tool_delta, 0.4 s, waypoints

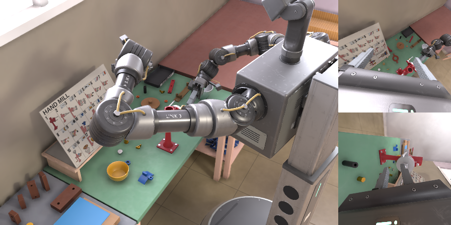R 92 1091 1319, -45 34 -82, 2 -92 -40, 32. L -134 792 1162, -13 66 74, 99 0 17, 110. Base. Camera 1908, 0 65 76, 100 0 0

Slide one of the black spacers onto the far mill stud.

R520486487547512469500 L500500500 B500500500
